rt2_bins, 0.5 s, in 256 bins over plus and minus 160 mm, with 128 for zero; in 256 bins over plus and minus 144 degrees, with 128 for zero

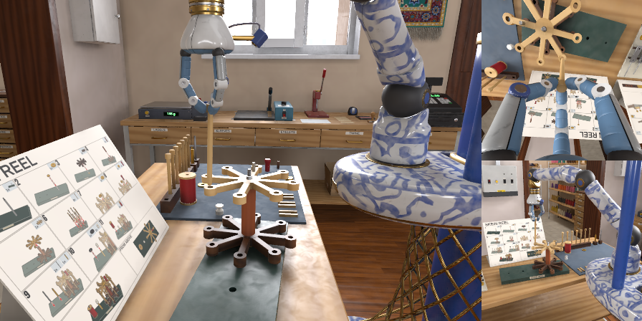R 521 305 331, 0 0 -100, 41 91 0, 10, tips 0 -15 146, 13 7 146, -9 5 146. Base. Camera 419 904 405, 7 -96 -28, -100 -7 0

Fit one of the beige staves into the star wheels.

0 126 128 119 128 128 128 255 128 128 127 129 128 128 127 128 129 128 128 128
